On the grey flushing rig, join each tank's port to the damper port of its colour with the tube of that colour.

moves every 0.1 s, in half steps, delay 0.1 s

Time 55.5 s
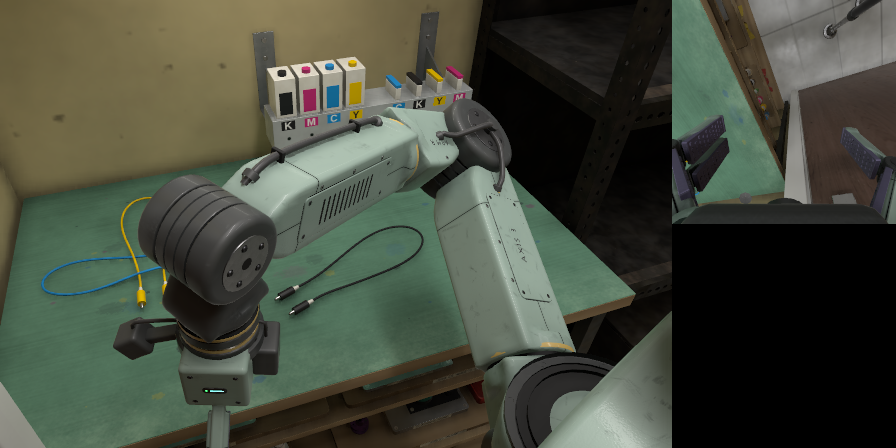C539 R475620321493599507502507400120e535582384

hold
B503497500
B509489500
B517479500
B523471500
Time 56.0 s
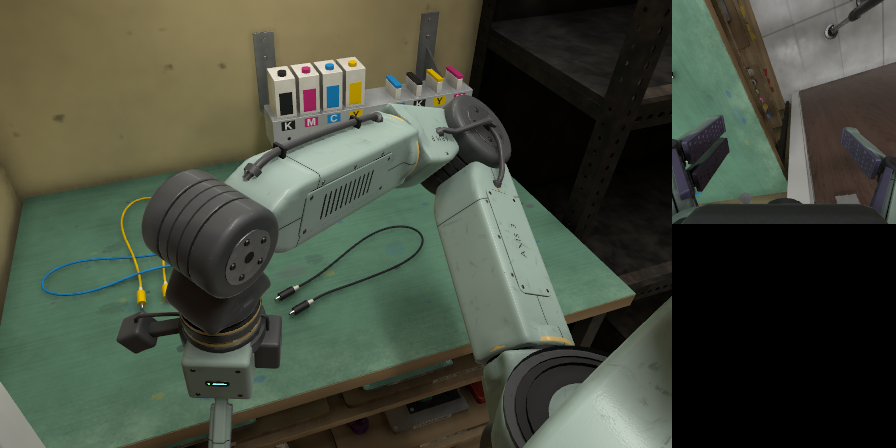C539 R476619326493599507502507400120e536582389

B525469500
B523471500
B518478500
B510488500
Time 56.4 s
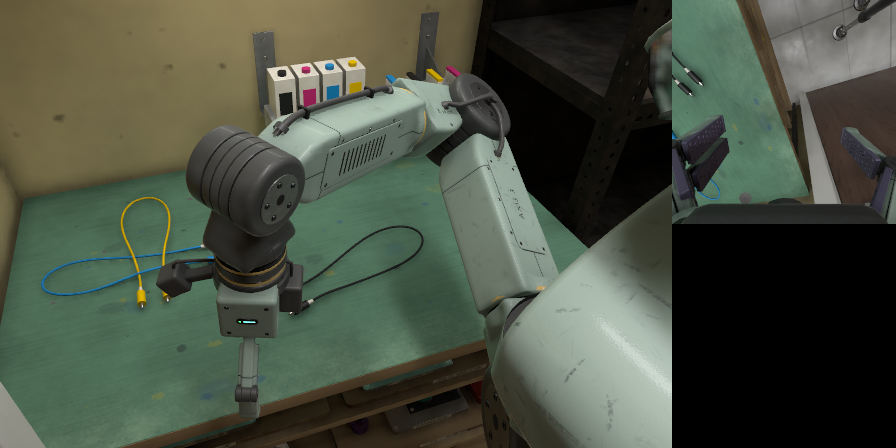C539 R480620341493600507502507400120e540582404

hold
hold
hold
hold
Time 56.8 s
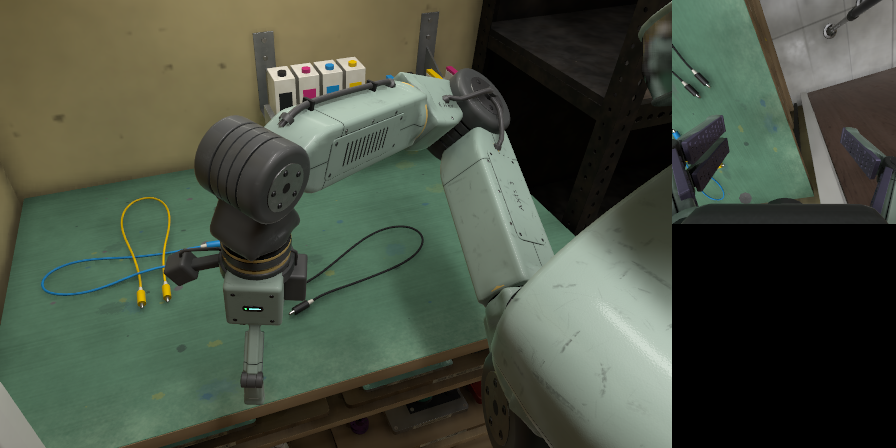C539 R480619342493599507502507400120e540582405

hold
hold
R502488510500500500460
R502478522500504502460
R503486540498522508460
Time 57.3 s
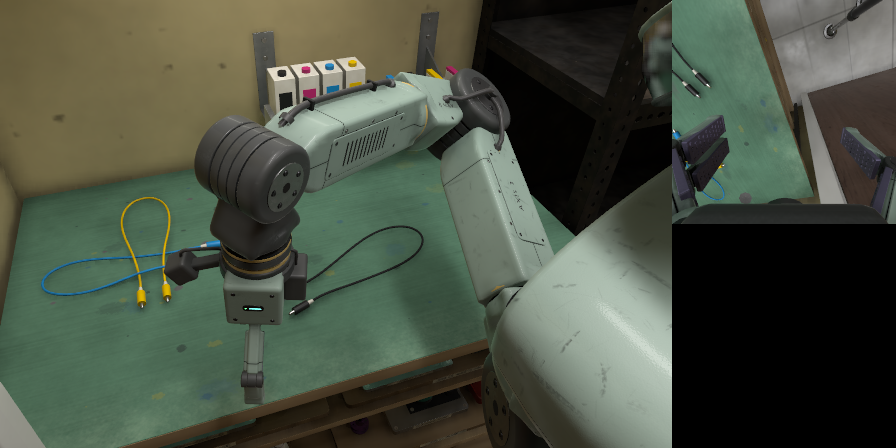C539 R480618343492599507502507400118e541582405

R505502554496542514460e570512511
R505512554496554524460e586514509
R503514548498562532460e588514505
R501514542500562534460e580508499
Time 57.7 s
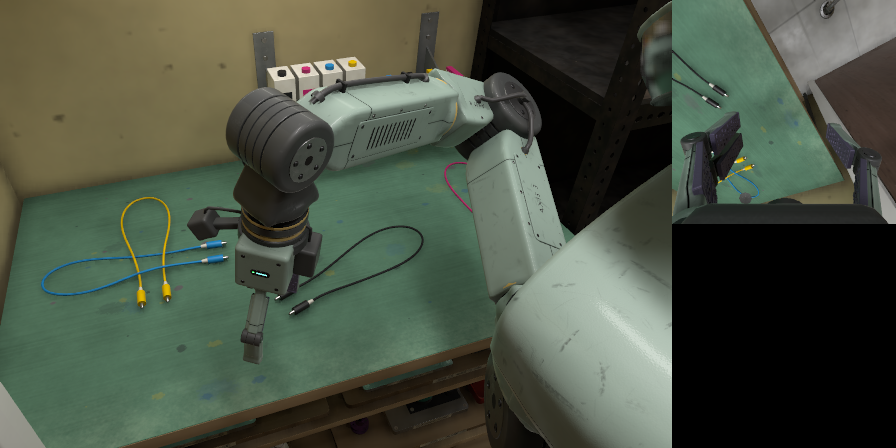C539 R481618354482598508471503404086e558585407

R501512540498564532460e574504495
R501510540494566530460e568502491
R503512540490566526465e558500489
R503512540486566520500e548496489
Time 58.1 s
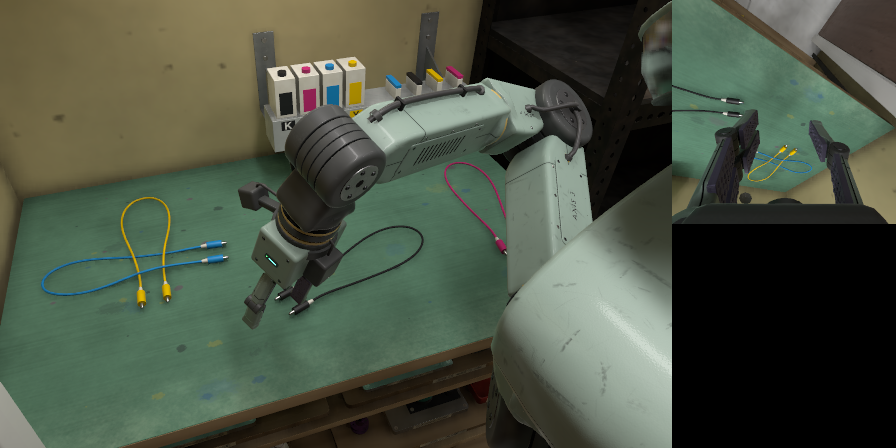C539 R481621362466592519431489428050e572586405

R504512538482566516500e538496490
R504512538480568514500e534494490
R504512536480566514500e530492488
R506514536478566512500
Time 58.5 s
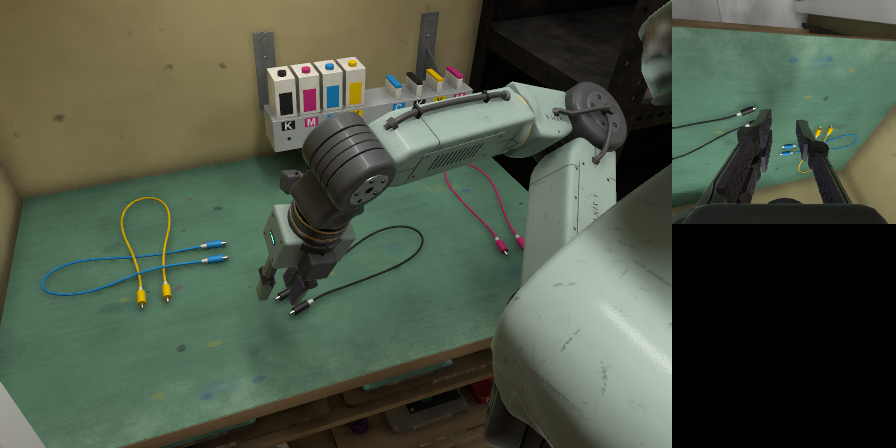C539 R482624370466591523408473471028e579585403

R506514536474566510500
R506514536468564504500
R506514534464562498500e506498496
R506516532462558492500e500500500
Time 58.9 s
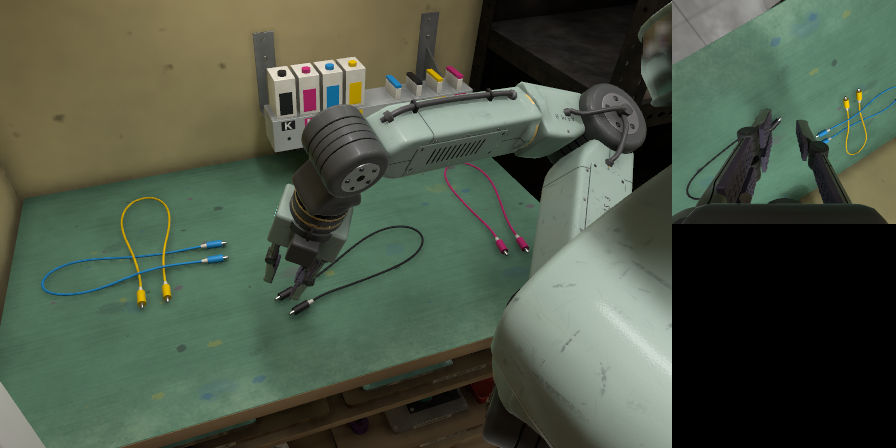C539 R484627378472594519408468522028e582585402

R506518532460556487500e496502502
R506522534458556485500e494508504
R504526536460554483500e494510506
R504536536470544488500e498518506
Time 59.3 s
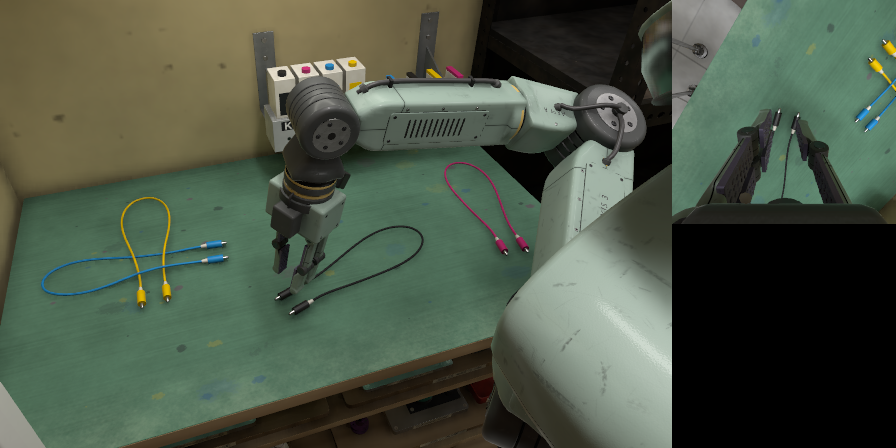C539 R485631385484599499425488565028e582587403

R504546536482534492500e506518504
R504544524e508520504
R502532510500506500500e504518504
R500518502e504510502
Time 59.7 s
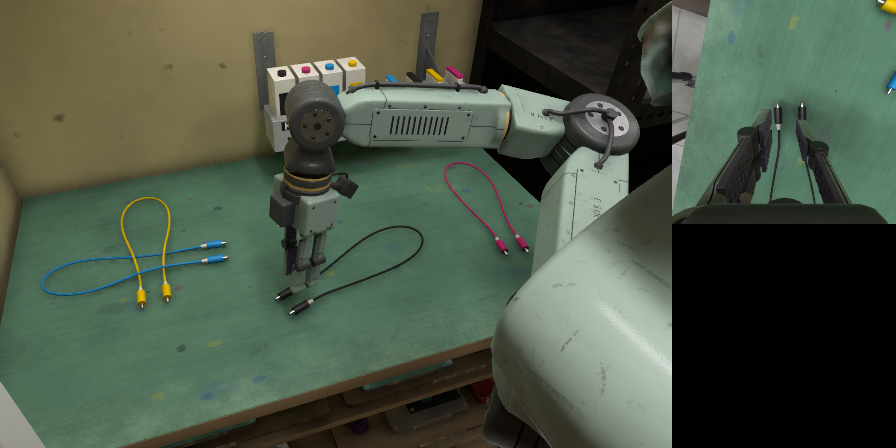C539 R486639391488599490439500579028e582591404

Re502502500
hold
hold
hold
R510510496500496500500
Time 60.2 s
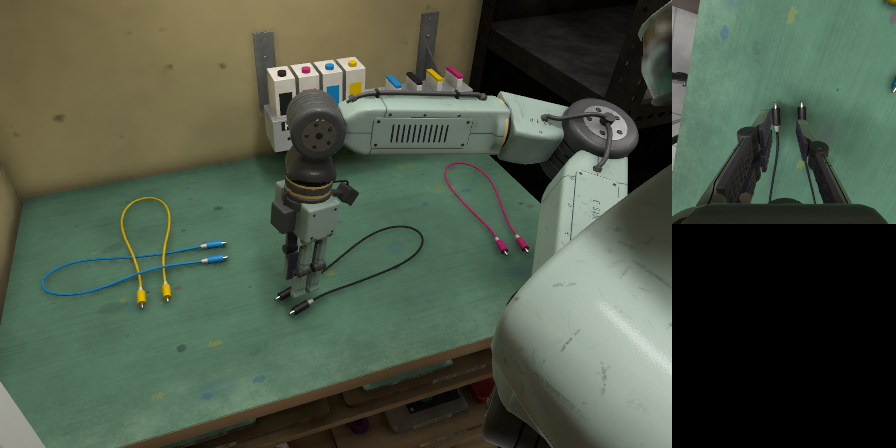C539 R486641391487599491439500579028e583591404

R518522494500494500500
R518536496500494500500
R510544498500494500497e514520500
R506542498
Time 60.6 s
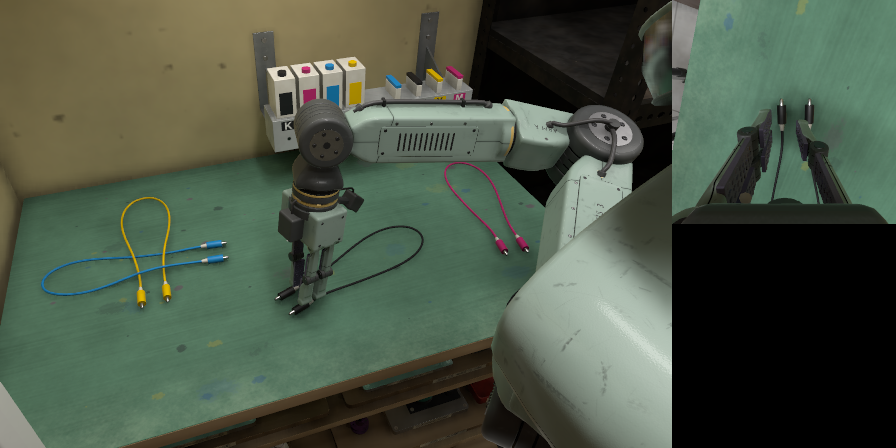C539 R488646390488599490436500577028e586595404

R502526500500498500495
R500516500
R500510500500500500478
hold
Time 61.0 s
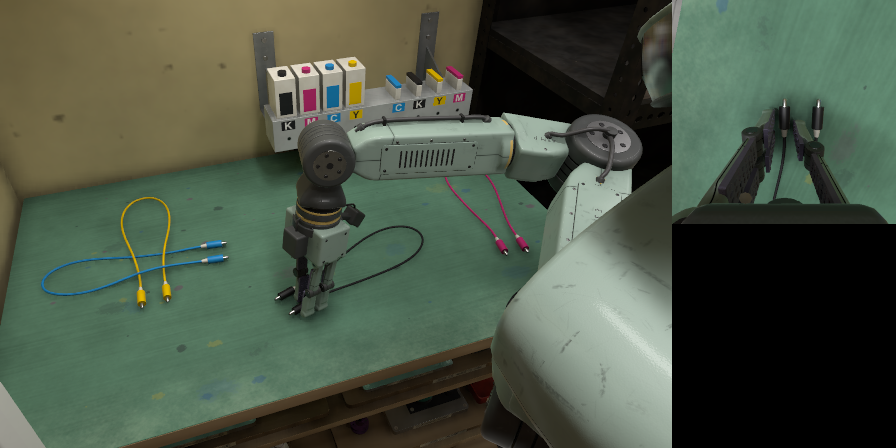C539 R489652390488599490435500576021e586597404

hold
hold
hold
hold
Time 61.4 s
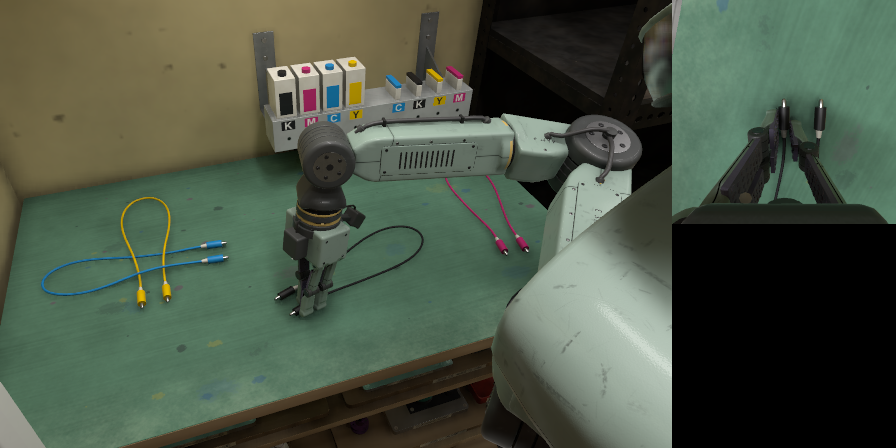C539 R489652390488599490435500576012e586597404

hold
hold
R498486502
R498464502500504500500
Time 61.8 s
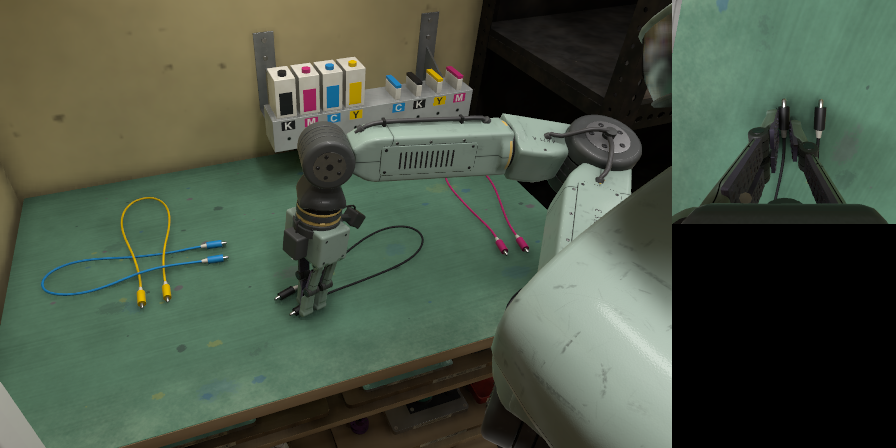C539 R489652390488599490435500576012e586597404

R500436504504522498500e500456490
R502420506506542498500e502430480
R502416514508560498500e504428476
R504426520508566500500e500458484
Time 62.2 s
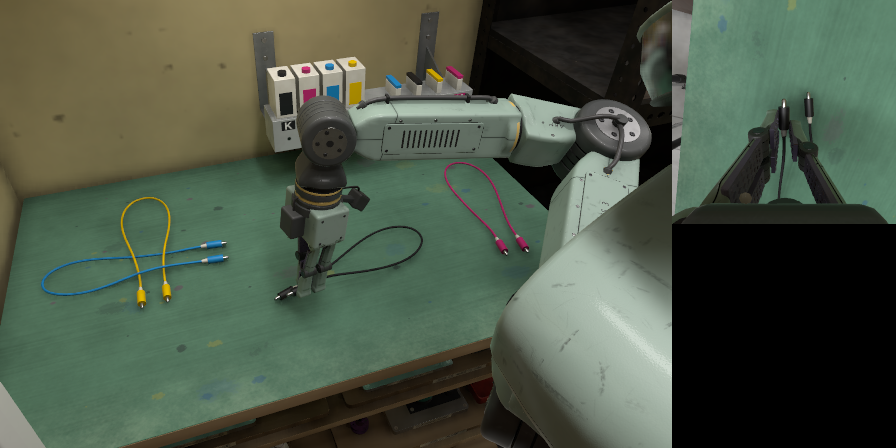C539 R489638391487599496452498588012e586585400

R506434528510572502500e502468486
R508444534510572504500e502482492
R507452542508572506500e504486492
R507460548508572508500e506496496
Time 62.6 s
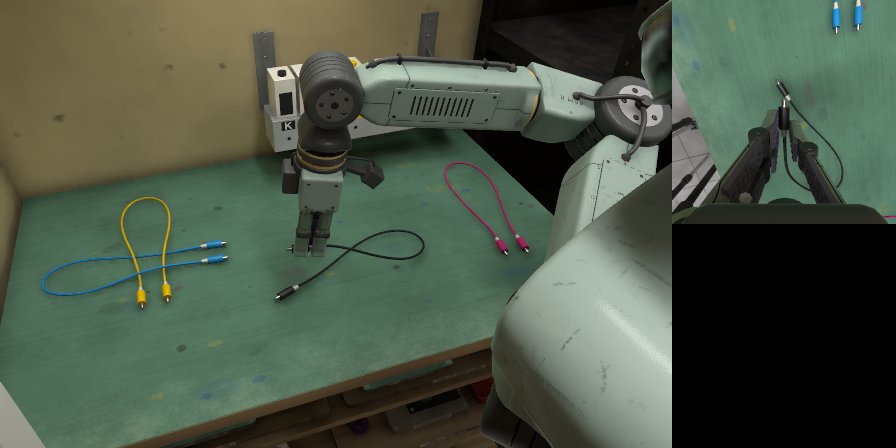C539 R490624397487599509502491600012e587581398

R509468554510570510500e508492492
R509474558510570514500e512482486
R507478562510572516500e510492492
R503482566510570518500e502506502
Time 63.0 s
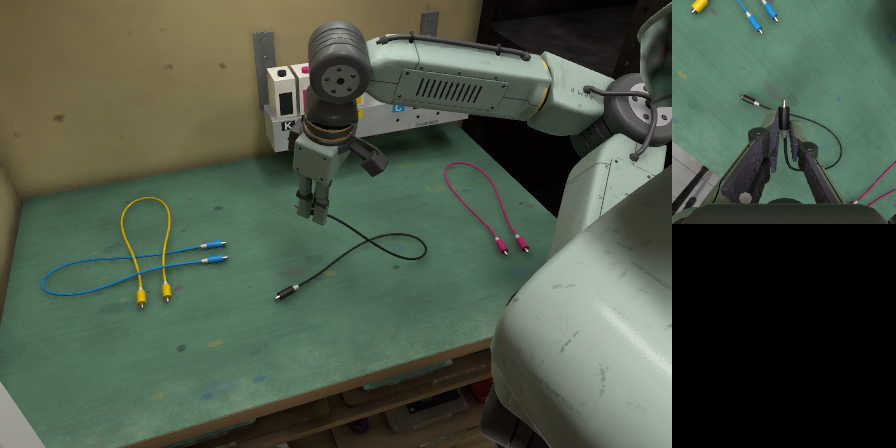C539 R493618409486596523553488584012e589579396

R497490570510566520500
R491492574510566522500
R487496572508558522500e488516514
R483500568508546520500e484528520
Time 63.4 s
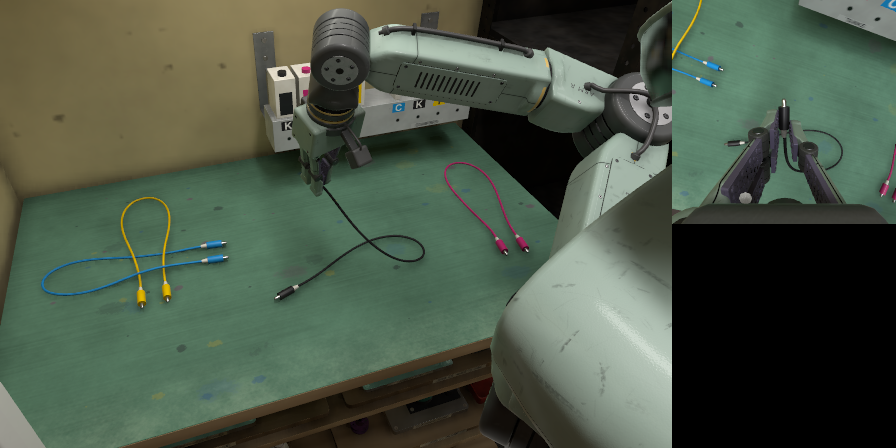C539 R492615424487593535587494549012e588580398

R483504554504528512500e482520516
R486504538
R492502518
R498502506
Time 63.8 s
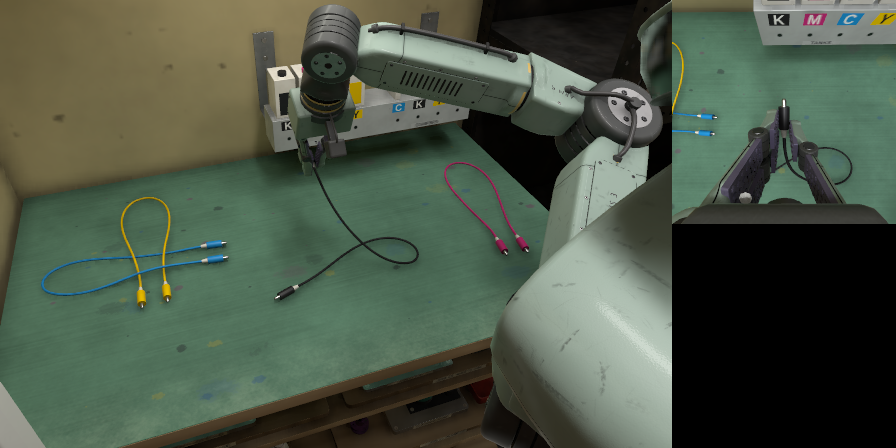C539 R489616434486591540594500533012e584583400

hold
hold
hold
hold
R496504510496500498500
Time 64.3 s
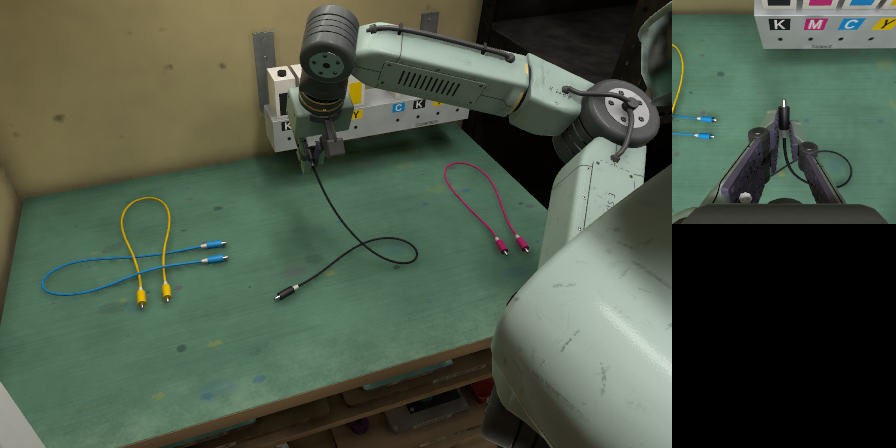C539 R489616434486591540594500533012e584583400

R490510522488500496500
R482518538474500492500
R475522550466498488500
R471522560470498488500
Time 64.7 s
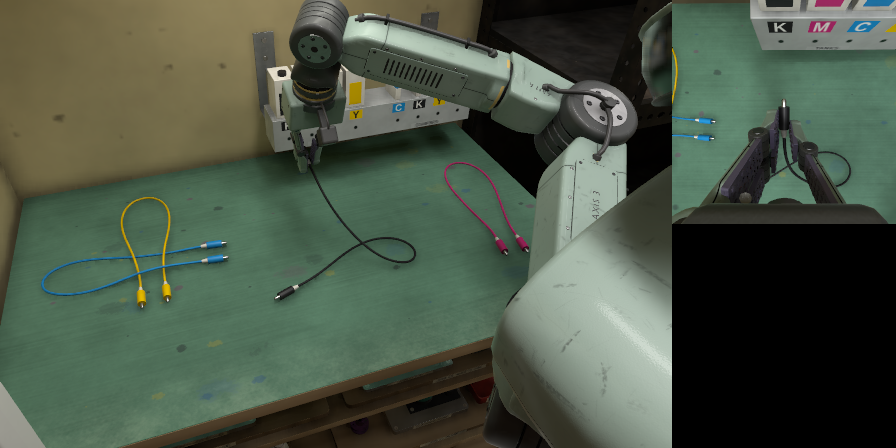C539 R486619442491597524594500534012e575586405

R473518558482500492500e432506515
R481510544492500496500e454500507
R490504530
R496502516
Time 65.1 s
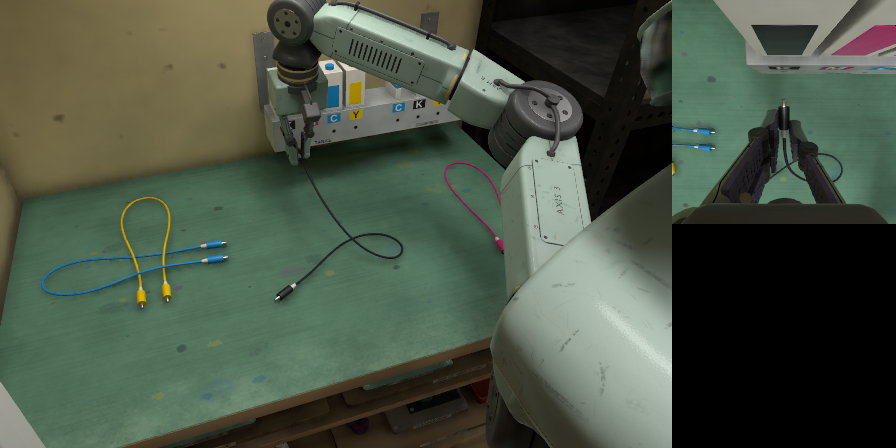C539 R482622451495599514594500534012e564587407

hold
hold
hold
R494498512
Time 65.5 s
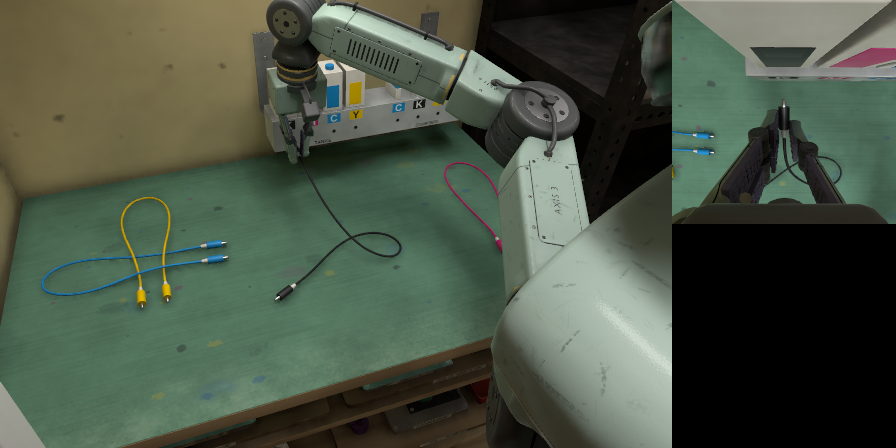C539 R482622452495599515594500534012e564587407

R490498524498500500500
R490500526
R492502518
R494500514
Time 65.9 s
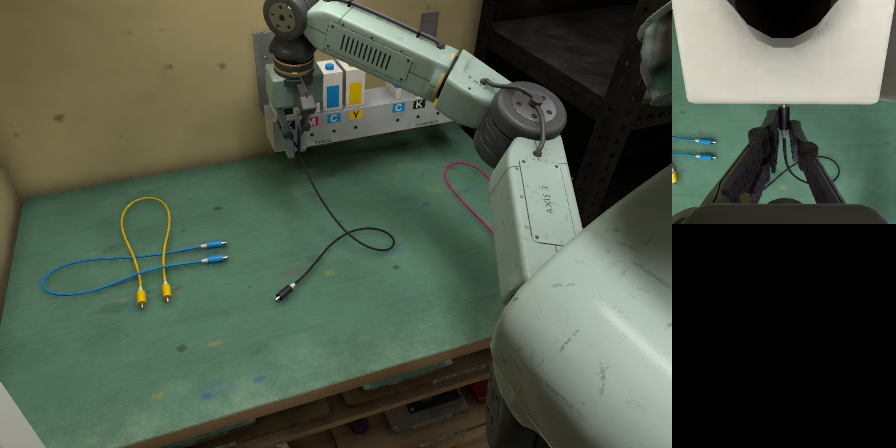C539 R480622456495599514594500534012e560588408

R494500514
R494500518
R494500520
hold
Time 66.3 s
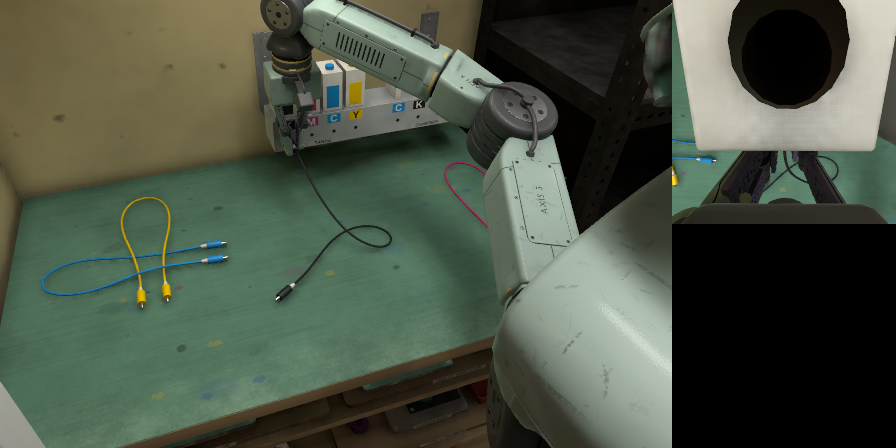C539 R479622459495599513594500534012e557588408

hold
R500500502
R502500498
R502500496
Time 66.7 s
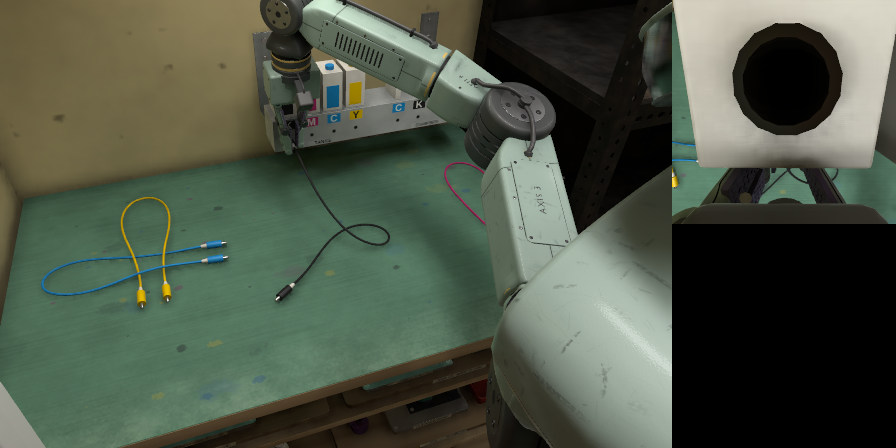C539 R479622459495599514594500534012e557588408

hold
hold
R502500498500502500514
hold
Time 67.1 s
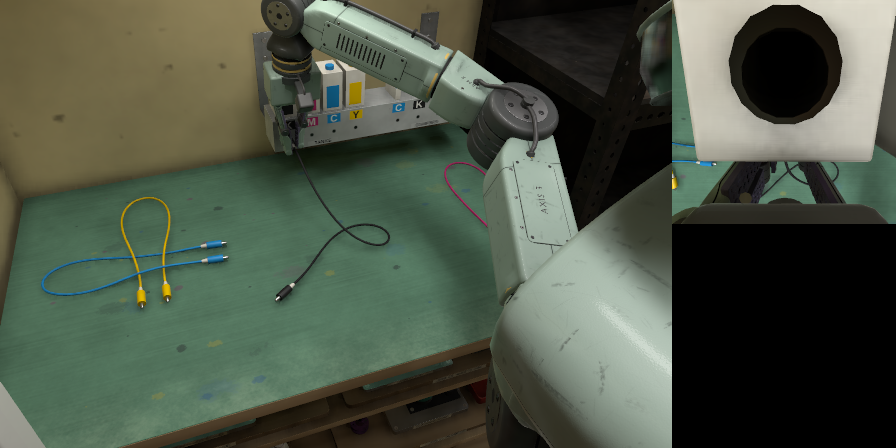C539 R479622459495599515594500534014e558588408

hold
hold
hold
hold
R504486488
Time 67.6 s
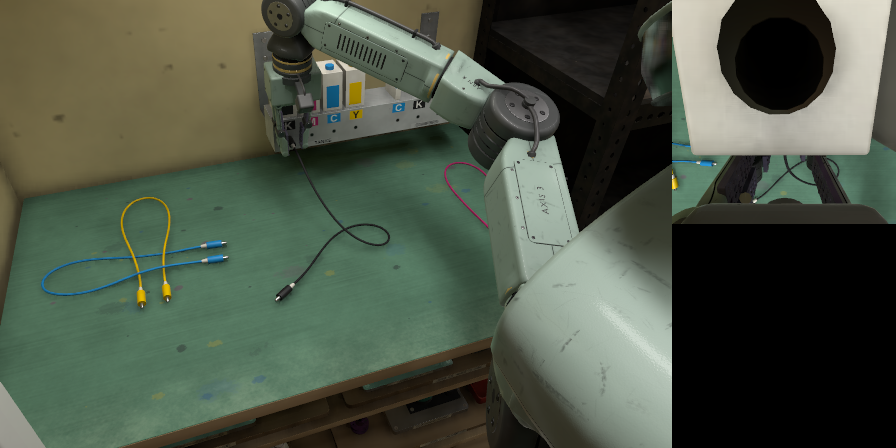C539 R479622459495599515594500533026e558588408

R508474472500496500500e514480494
R513470448504480500503e538480490
R513472432512462502500e558486489
R509482430522448504500e572498489
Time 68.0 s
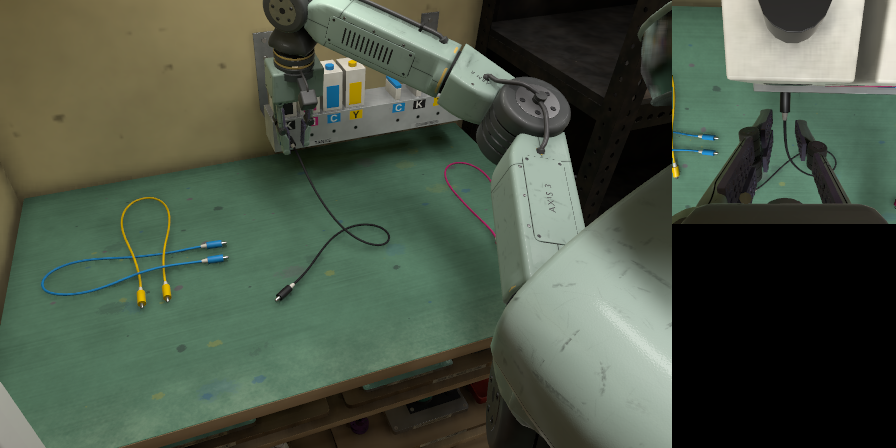C539 R481617451493598516591499542029e566585406

R505494438530442506500e574508489
R501504442536438504500e574516489
R501506448538438500500e564518489
R501508448534438494500e548514489
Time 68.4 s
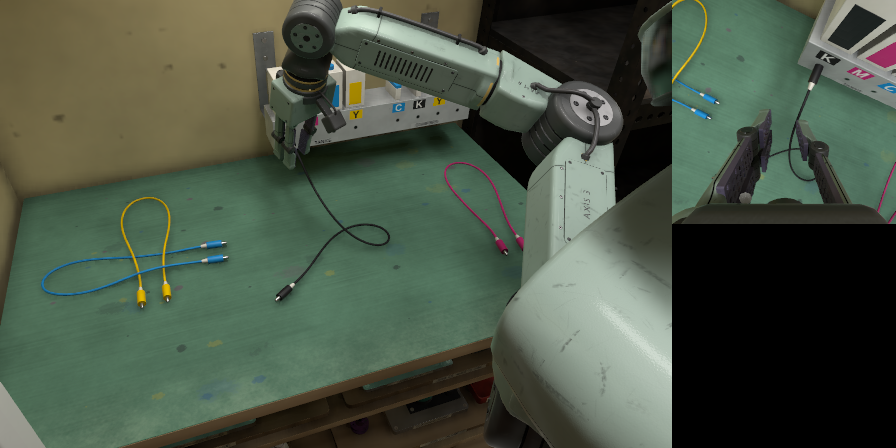C539 R482616438480592534565487575029e581587403

R501512448528438486500e534510490
R499514446522436478500e520504494
R499514446518434474500e508504498
R501518448514434472500e504504500
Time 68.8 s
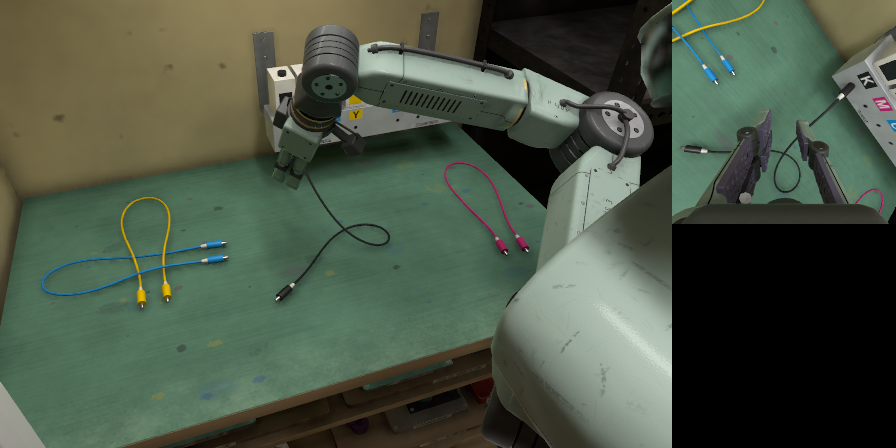C539 R481619425472587540516463591029e586588402

R501520448510436472500e498504502
R499520446500436470500e488508508
R499522448486436468500e476510512
R501524452476440470500
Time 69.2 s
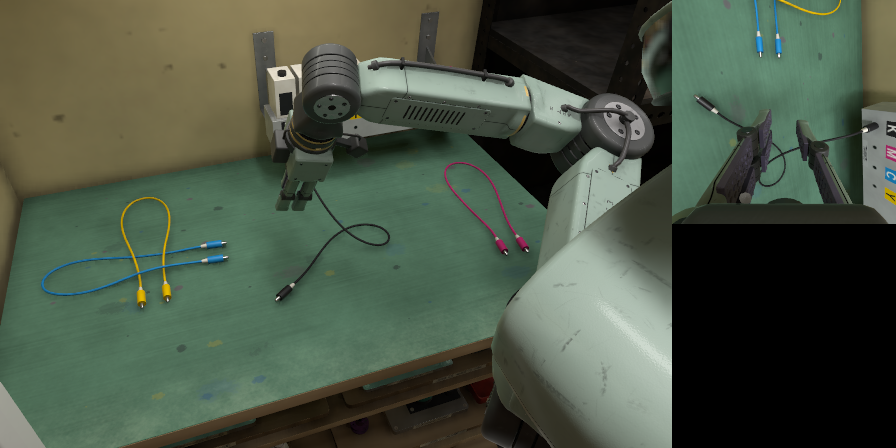C539 R481623415474591532472462588029e583590403

R501526452468440472500
R501528452464442474500
R501536450464444478500e454538521
R501548454472454488500e472542516
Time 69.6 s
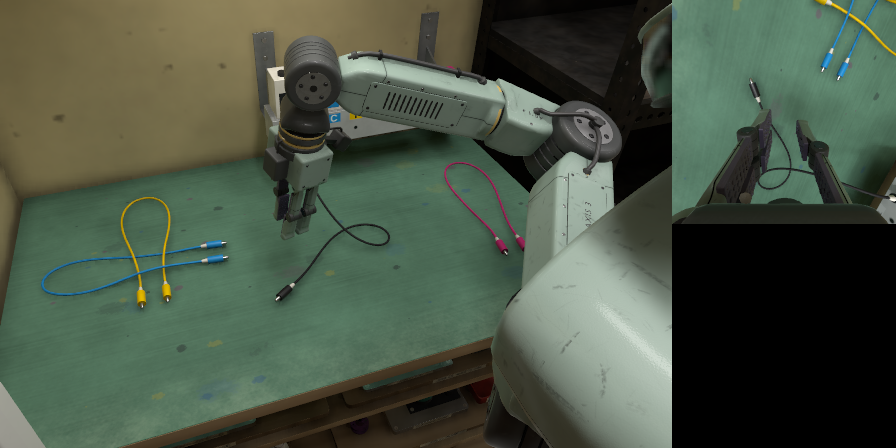C539 R481628405486599500431490572029e575596407

R500556462484466496500e488542510
R500552476492482498500e496534506
R500538490
R500520500500500500500
